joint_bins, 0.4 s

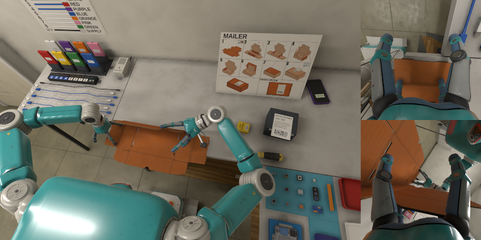R joints 47 46 -28 99 122 -84 -43, 403 -125 883, -38 81 -45, 15 53 84, 126, tips 0 -72 124, 73 0 123, 0 75 123, -73 0 123. L joints 79 62 -78 117 84 -86 -60, 416 246 778, 0 12 -99, 67 74 9, 126, tips 0 73 123, 73 0 123, 0 -75 122, -72 0 123. Torso joints 312. Base. Camera 93 -316 1653, 44 20 -87, 20 -97 -13

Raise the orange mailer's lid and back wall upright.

117 139 131 156 120 132 129 255 128 128 128 128 128 128 128 127 128 128 128 128 128 128 128 128 128 128 128 241 128 128 128 128 128 128 128 129 128 128 128 128 128 128 128 128
